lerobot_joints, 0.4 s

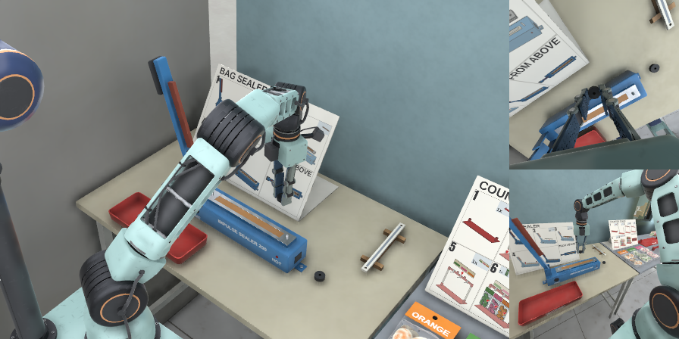R joints 29 39 42 87 -27 66 -140, 571 -5 126, -1 0 -100, -36 -93 0, 24. Torso joints 285. Base. Camera -425 -657 1143, 63 47 -62, 61 -80 1
{"j1.pos": 29.0, "j2.pos": 38.7, "j3.pos": 42.4, "j4.pos": 86.9, "j5.pos": -27.3, "j6.pos": 65.6, "j7.pos": -140.2, "grip.pos": 17, "t1.pos": 285.4, "forward.pos": 0.0, "left.pos": 0.0, "turn_left.pos": 0.0}

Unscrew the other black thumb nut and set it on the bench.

{"j1.pos": 31.5, "j2.pos": 45.6, "j3.pos": 37.2, "j4.pos": 80.4, "j5.pos": -28.5, "j6.pos": 64.0, "j7.pos": -139.2, "grip.pos": 11, "t1.pos": 285.3, "forward.pos": 0.0, "left.pos": 0.0, "turn_left.pos": 0.0}
